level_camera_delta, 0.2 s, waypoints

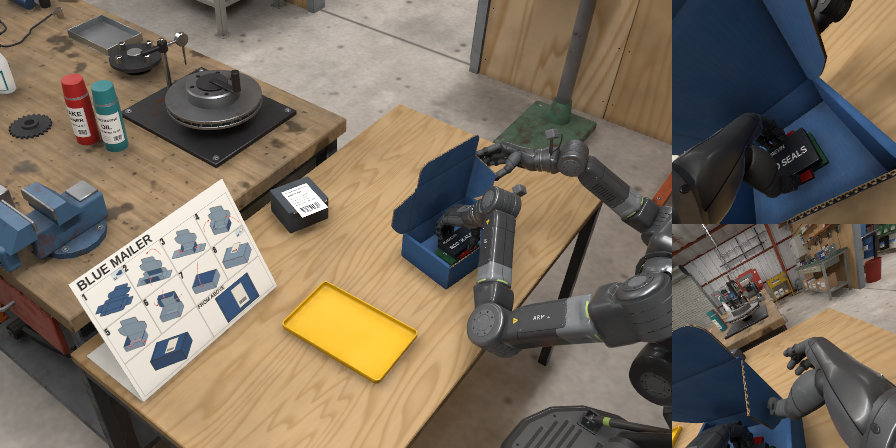R 381 1135 1443, -85 45 -27, -33 -5 94, 64, tips 14 13 124, 21 102 125, 4 83 125, -13 79 121, -27 99 105. L 318 1250 1305, 0 100 1, 66 1 -75, 51, tips 15 -12 124, 21 -78 125, 4 -78 125, -12 -79 122, -28 -75 109. Base. Camera 2093, 0 68 74, 100 0 0

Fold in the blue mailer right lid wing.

R485500486500486499496t501502500i500502500m500495500r500495500l499503498 L500506499500500500485t501472495i500515497m500510498r501503499l500500500 B500500500
